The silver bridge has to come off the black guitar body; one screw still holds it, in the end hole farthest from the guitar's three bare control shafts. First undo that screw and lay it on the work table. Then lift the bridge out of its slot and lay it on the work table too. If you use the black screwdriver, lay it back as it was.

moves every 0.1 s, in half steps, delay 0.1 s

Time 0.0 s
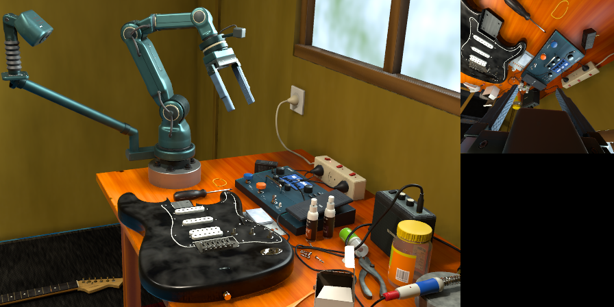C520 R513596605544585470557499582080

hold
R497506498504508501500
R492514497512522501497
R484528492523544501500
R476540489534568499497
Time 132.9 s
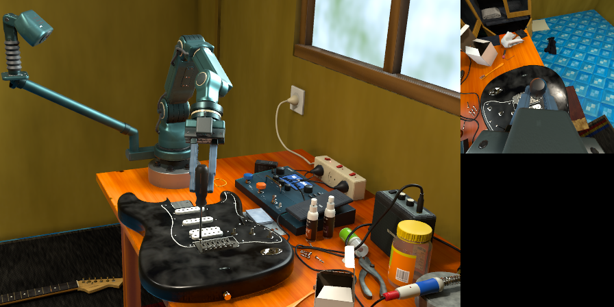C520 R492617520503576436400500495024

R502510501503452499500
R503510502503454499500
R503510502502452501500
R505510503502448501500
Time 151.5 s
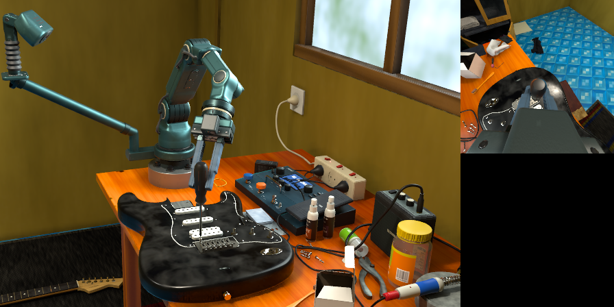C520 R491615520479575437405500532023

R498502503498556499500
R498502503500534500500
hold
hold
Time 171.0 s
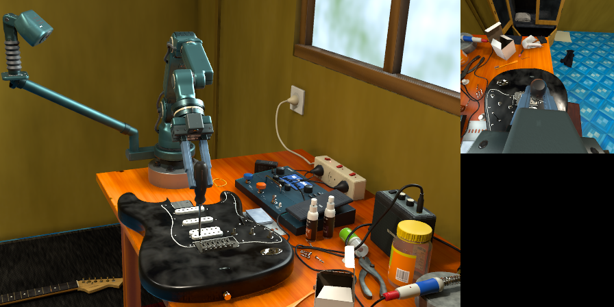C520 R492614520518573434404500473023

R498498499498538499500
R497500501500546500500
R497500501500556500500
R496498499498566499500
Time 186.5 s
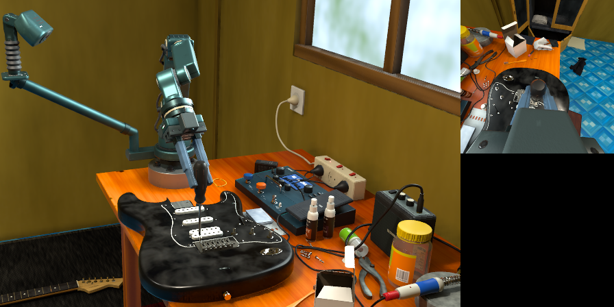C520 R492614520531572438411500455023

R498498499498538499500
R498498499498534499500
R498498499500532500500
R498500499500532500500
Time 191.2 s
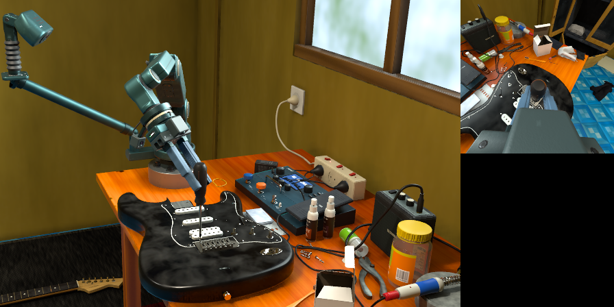C520 R493614521554572456436500423023

R497492498502570501500
R494496498500568500500
R496498499500560500500
R497496498498550499500
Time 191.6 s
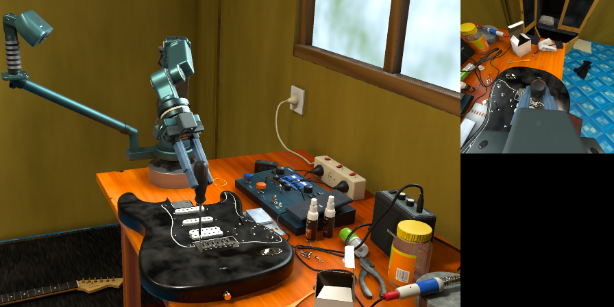C520 R492613520533572439412500452023

R498498499498542499500
R498498499498538499500
R498498499500534500500
R498498499500532500500
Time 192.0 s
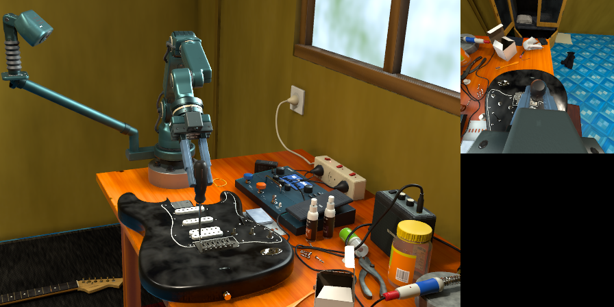C520 R492613520520572433404500471023

R498500499500532500500
R498500499498534499500
R498498499498536499500
R497498501498544499500
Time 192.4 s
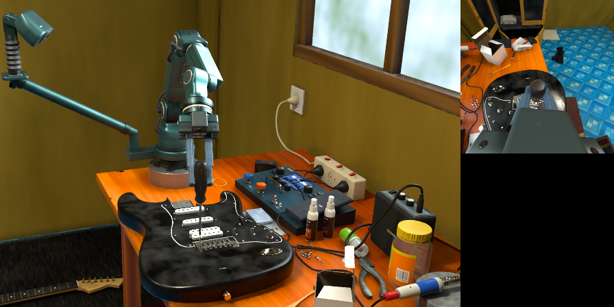C520 R492613520505572431400499492023

R496500499500554500500
R494500501498566499500
R493498500498574499500
R494498501498576499500
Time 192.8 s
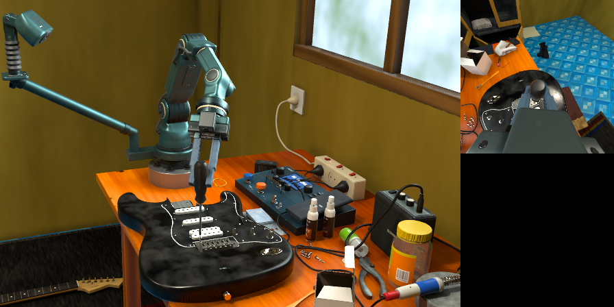C520 R491613520482572433403499525023

R494498501498572499500
R498500503498558499500
R498502503500536500500
hold
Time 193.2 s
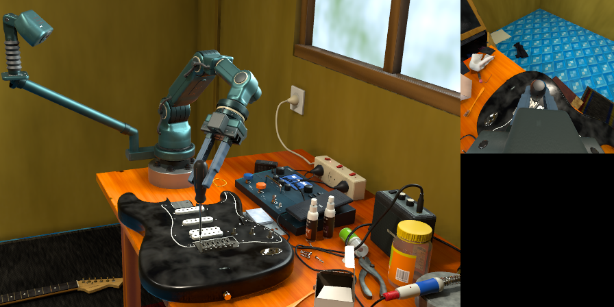C520 R491613520460571443418500557023

R499500502
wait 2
R500500500
R500502500
R500510500
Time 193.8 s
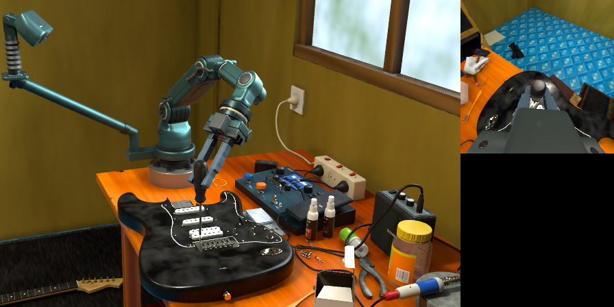C520 R490613521459572444419500559023

R500516500500498500500
R502514501500480500500
R503510502500460500500
R505510503502438501500
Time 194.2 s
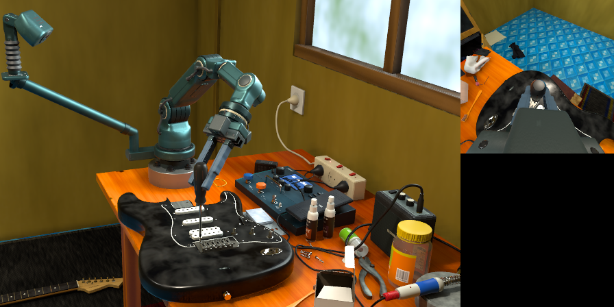C520 R491614521460571442418500557023

R507510504503426499500
R506510506503422499500
R506512506504424501500
R504512505504434501500
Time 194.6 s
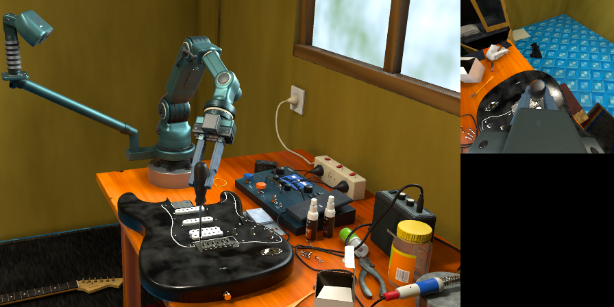C520 R491614521487570430402500518023

R501512506506446502500
R501512506504456501500
R501512506504460501500
R501512506506464502500
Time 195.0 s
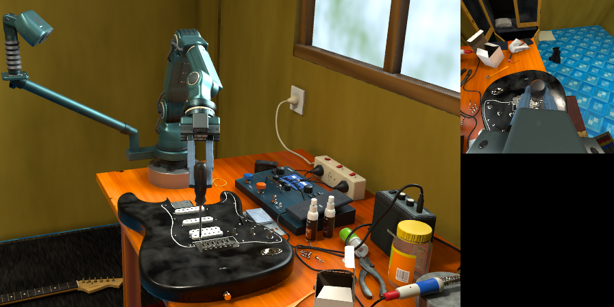C520 R492614521509570429401500487023

R501512506505464503500
R501512506505462503500
R501512506505456503500
R501512506507450504500
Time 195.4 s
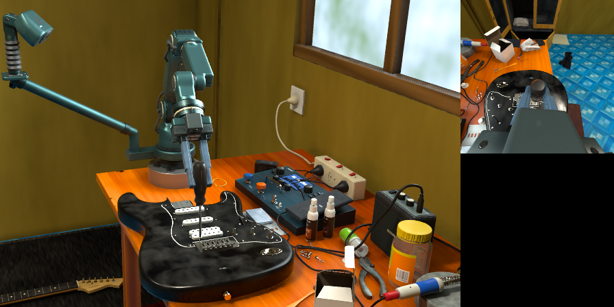C520 R492614521521570432404501471023

R502512504506442506500
R504512505504432505500
R503510507502422504500
R503510507502422504500
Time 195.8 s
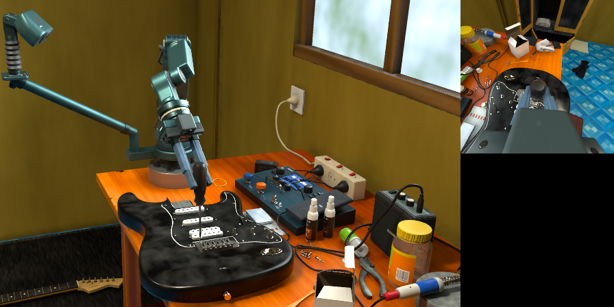C520 R492614521540571441417501444023

R501510506502430504500
R502506504
R504502501502490504500
R504496498502526504500
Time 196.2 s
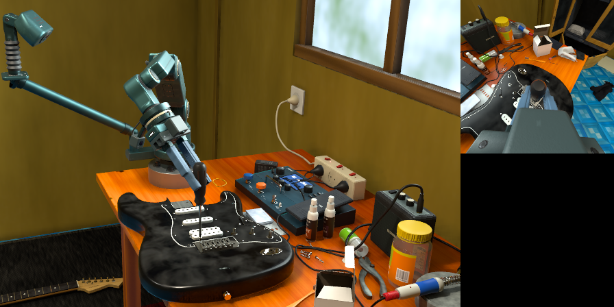C520 R493614521559571461445501417023

R502492497501554503500
R498490496501570503500
R494492498500576500500
R494496498500570500500
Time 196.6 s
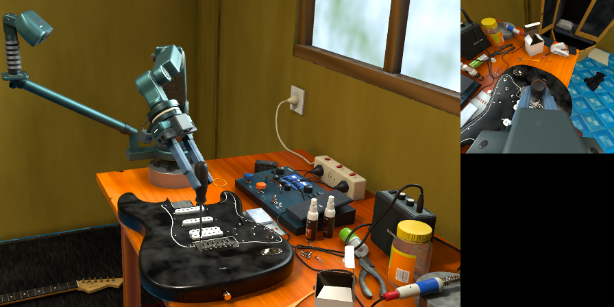C520 R493613520544572447423500436023

R496498499500560500500
R497498498500550500500
R498496499498544499500
R498498499498540499500
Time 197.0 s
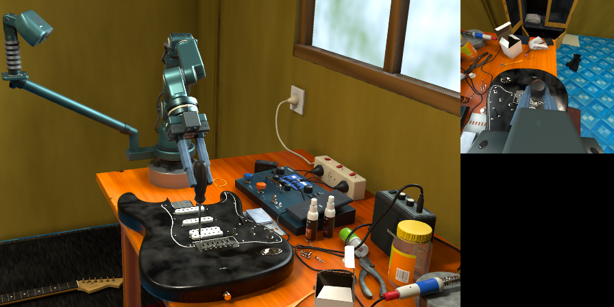C520 R492613520525573436407499462023

R498498499498538499500
R498500499498538499500
R498498499498538499500
R497498501498546499500
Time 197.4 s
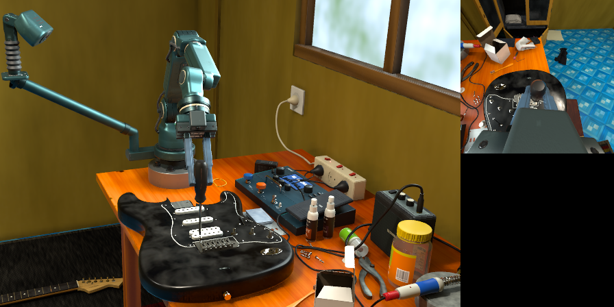C520 R492613520509572431401499487023

R496498499500556500500
R494500501500568500500
R493498500498578499500
R494498501498578499500
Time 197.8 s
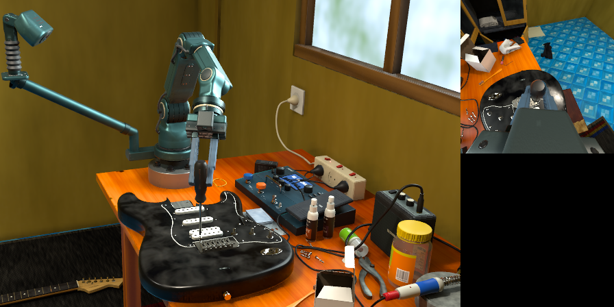C520 R491613520487572432402499518023

R494498501497574501500
R496500502498560499500
R498502503498538499500
hold
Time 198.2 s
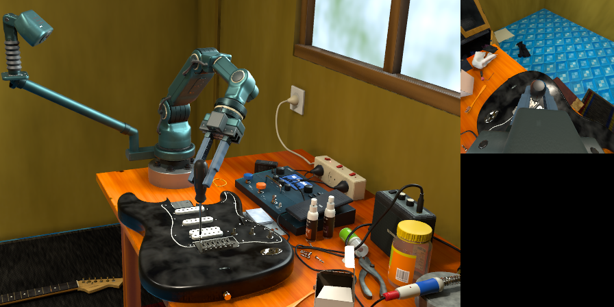C520 R491613520462572442417500555023

R499500502500506500500
hold
hold
hold
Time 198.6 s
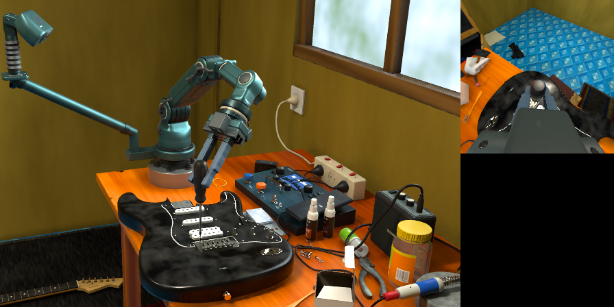C520 R490613521459572444419500559023

R500502500
R500504500
R500510500
R500514500500496500500
R502512501500480500500
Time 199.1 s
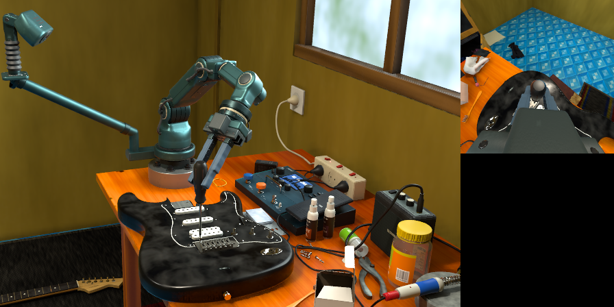C520 R490614521459572444419500559023

R505510503500460500500
R505510503502438501500
R507510504503426499500
R506510506503422499500
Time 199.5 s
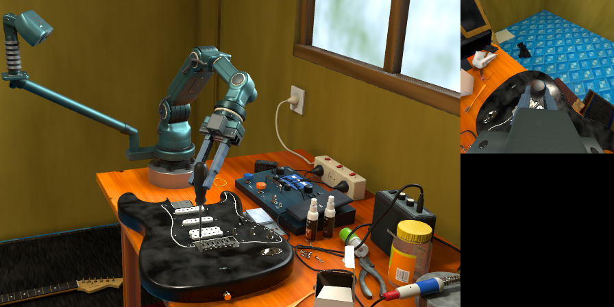C520 R491614521472571435408500539023

R506512506504424501500
R504512505504434501500
R501512506504444501500
R501512506504456501500
